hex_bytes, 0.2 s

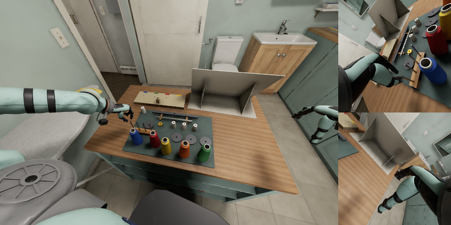R 425 327 209, 0 100 0, 21 0 98, 81, tips 13 -10 103, 18 89 104, 3 90 105. L -224 433 356, 0 100 0, -72 0 -70, 5, tips 13 -27 104, 13 -52 106, 5 -37 62. Base. Camera 560, -4 74 67, 100 5 0

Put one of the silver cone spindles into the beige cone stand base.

8008008008008008000008008008008008008008008008007F77FB8B77F57F7800E90800800800800800800800800800800800800
